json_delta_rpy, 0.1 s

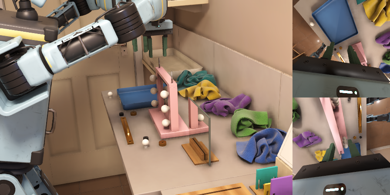R 497 11 282, -1 2 -100, -100 5 1, 42. L 481 260 253, 1 0 -100, 74 -68 1, 43. Base. Camera 186 -1296 586, 18 92 -33, 97 -21 -6

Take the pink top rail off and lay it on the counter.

{"right": {"position": {"x": 4.1, "y": 0.4, "z": -2.0}}}
